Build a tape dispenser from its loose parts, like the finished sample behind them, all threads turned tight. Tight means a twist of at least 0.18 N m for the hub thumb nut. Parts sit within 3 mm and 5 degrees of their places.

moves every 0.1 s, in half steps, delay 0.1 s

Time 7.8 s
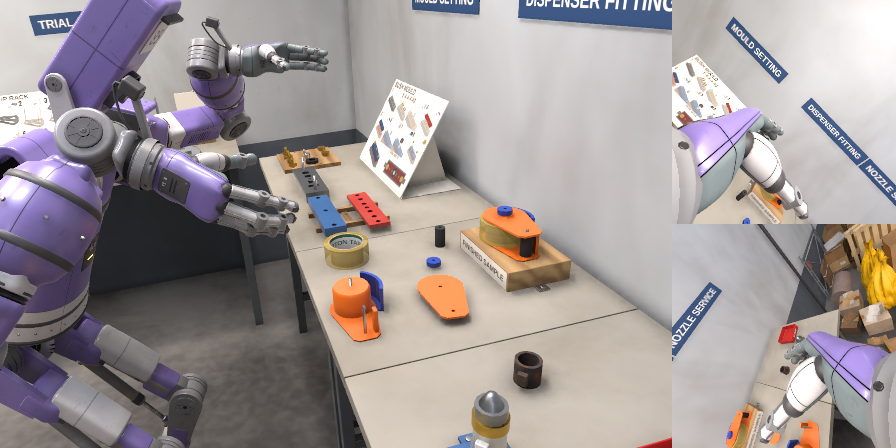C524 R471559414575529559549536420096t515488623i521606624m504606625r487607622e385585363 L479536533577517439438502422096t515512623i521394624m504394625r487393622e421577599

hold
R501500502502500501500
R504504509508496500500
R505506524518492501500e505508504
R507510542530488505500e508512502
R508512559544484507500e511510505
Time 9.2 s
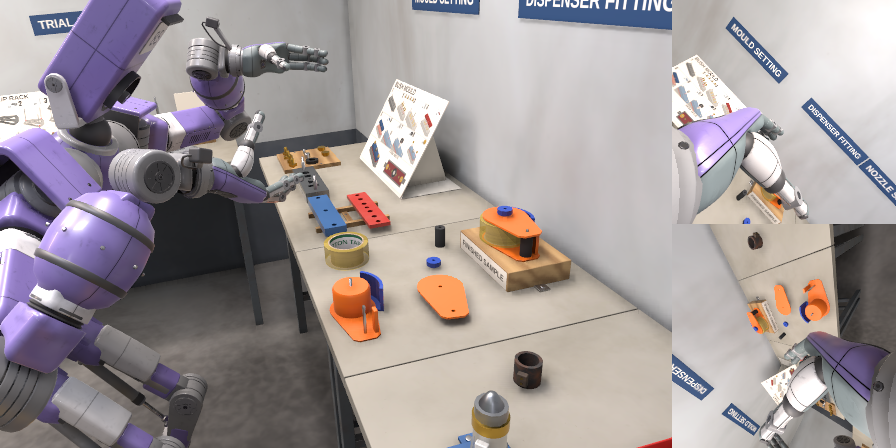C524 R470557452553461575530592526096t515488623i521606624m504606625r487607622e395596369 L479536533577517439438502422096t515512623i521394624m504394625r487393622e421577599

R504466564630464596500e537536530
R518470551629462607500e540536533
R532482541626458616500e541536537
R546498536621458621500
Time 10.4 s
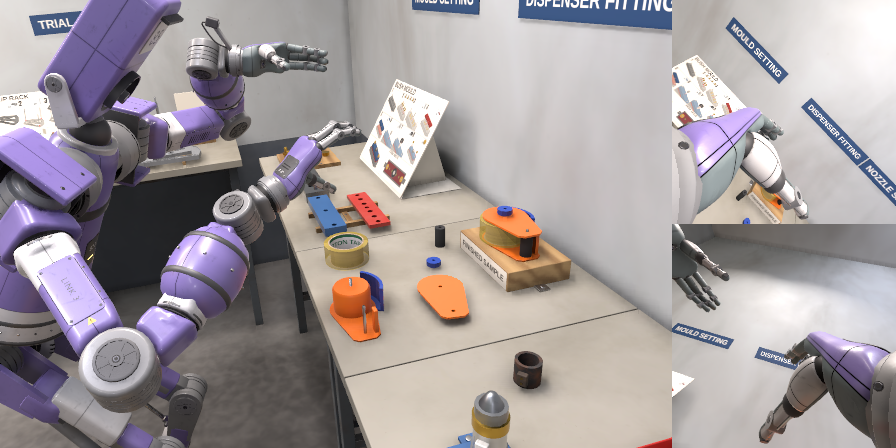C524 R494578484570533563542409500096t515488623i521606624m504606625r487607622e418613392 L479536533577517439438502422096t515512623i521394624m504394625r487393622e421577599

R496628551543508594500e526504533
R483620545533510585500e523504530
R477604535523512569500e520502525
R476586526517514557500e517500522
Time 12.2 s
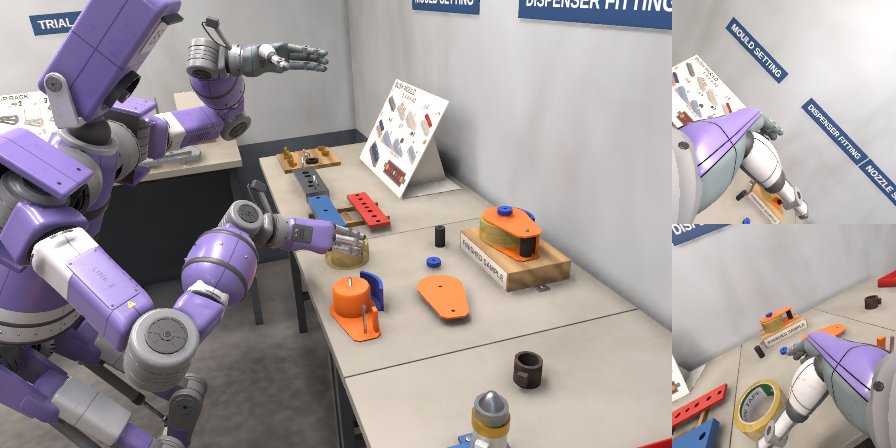C524 R486622500531556577593500463096t515474616i521618619m504617619r487615617e426615403 L479536533577517439438502422096t515512623i521394624m504394625r487393622e421577599

Rt500495494m500508493r500508493
Rm500505496r500505496
Ri500501499
R504510509t500505505i500494505m500494505r500495504
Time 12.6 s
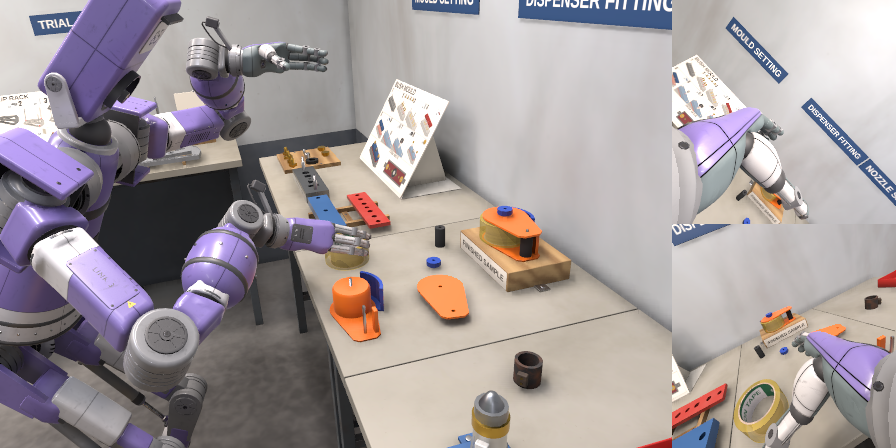C524 R486622500531556577593500463096t515464606i521629607m504629609r487629606e426615403 L479536533577517439438502422096t515512623i521394624m504394625r487393622e421577599

R511526526t500510509i500492507m500492507
R516544544t500508506i500496503m500498501
R520554554500502500500t500499499i500499501m500499501e508526552
R520554554t500501500i500496503m500496504r500495504
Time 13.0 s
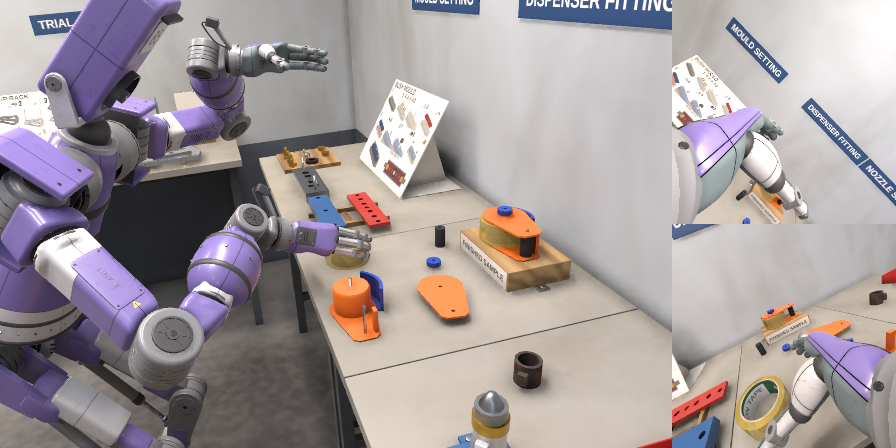C524 R488627505531556577593500463096t515471613i521623613m504624613r487625609e426617408 L479536533577517439438502422096t515512623i521394624m504394625r487393622e421577599

R518542545t500501501m500496504
R515534536m500496503
R511526526t500502502m500498501r500499501
R508516517t500503502i500499501
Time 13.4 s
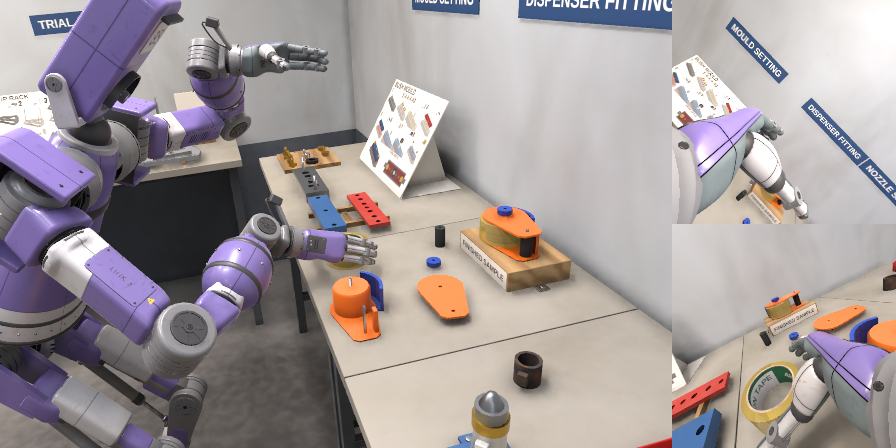C524 R492636515531556576593500462096t516472614i521619616m504621616r487620613e427622418 L479536533577517439438502422096t515512623i521394624m504394625r487393622e421577599

Rt500511506i500491504m500495502
Rt499500500i501500500m500499500
R500500500t500499499i500502499m500501500
hold
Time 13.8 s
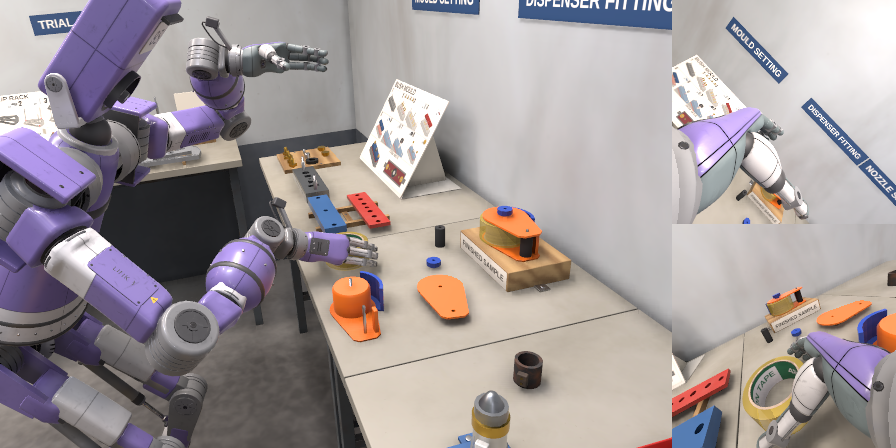C524 R493638517531556576593500462096t515479618i521614618m504617618r487620613e427623420 L479536533577517439438502422096t515512623i521394624m504394625r487393622e421577599

Rt500502501i500496503m500495504r500494504
Rt500510506i500489507m500489507r500488507
Rt500511507i500488508m500487508r500488507
Rt500509505i500487506m500487504r500488505
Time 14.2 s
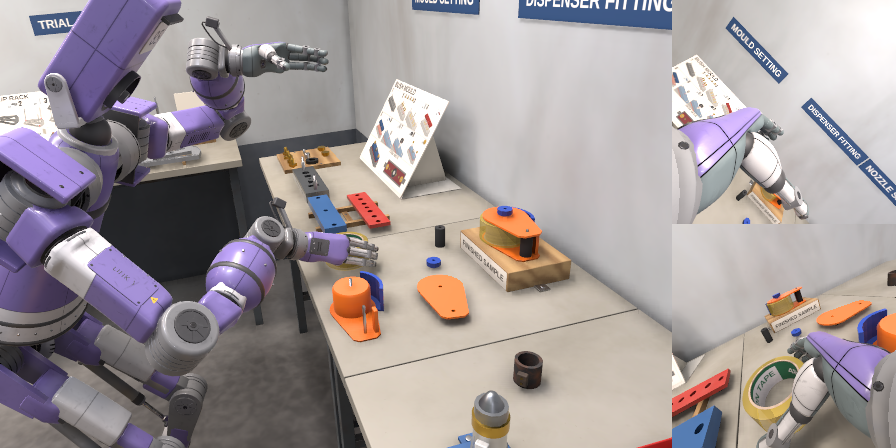C524 R493638517531556576593500462096t515478617i521614619m504615621r488615617e427623420 L479536533577517439438502422096t515512623i521394624m504394625r487393622e421577599

Rt500506503i500486503m500487502r500489502
Rt500502500i500495501m500488500r500489501
Rt500508502i500498500m500499500r500495500
Rt501523505i500494502m500499500
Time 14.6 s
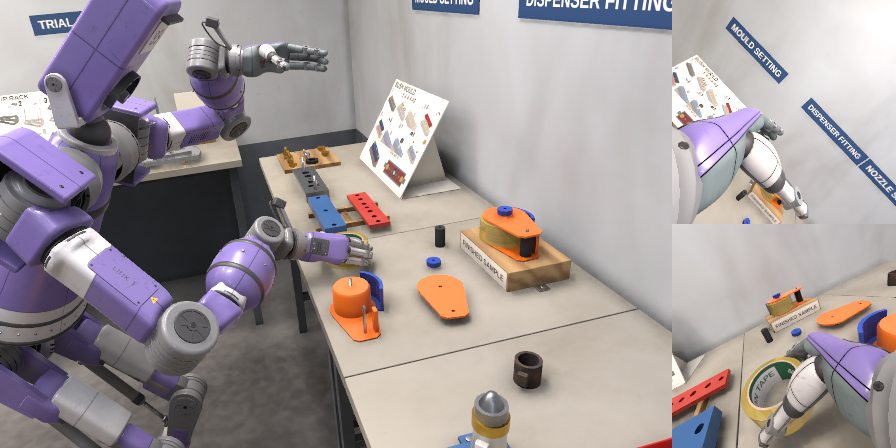C524 R493638517531556576593500462096t515484622i521601625m504599625r488600622e427623420 L479536533577517439438502422096t515512623i521394624m504394625r487393622e421577599

Rt501537506i499484504m500494501
Rt501538504i499477505m500488501
R500484500i499473504m500484500r500499500
R500456500t501534503i499470504r500497500e518480497
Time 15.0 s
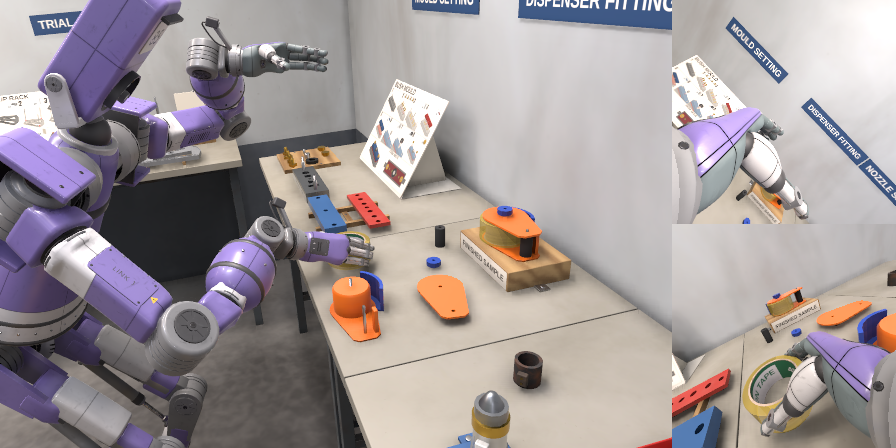C524 R493638517531556576593500462095t515493624i522605624m504601625r488599622e427623420 L479536533577517439438502422096t515512623i521394624m504394625r487393622e421577599

R499426496500502500500t502536503i499473504m501487500e526468495
R498410485500506500500i499476503e527464493
R498416464500514500500e518474487
R498438437500524500500e504486478
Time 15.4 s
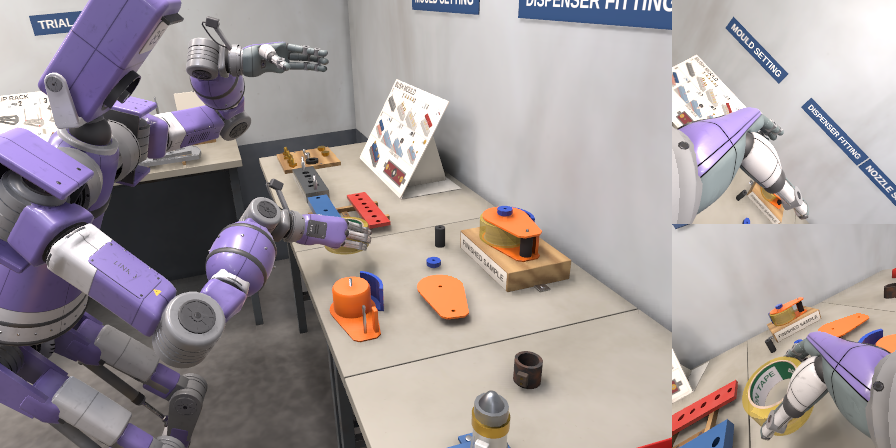C524 R493625515533556576592500460094t514491624i522601626m504599626r488596622e431617419 L479536533577517439438502422096t515512623i521394624m504394625r487393622e421577599

R495464419500532500500e491498472
R495484411500536500500e482504470
R495496411500536500500e479508471
R497500412500538500500e481508472
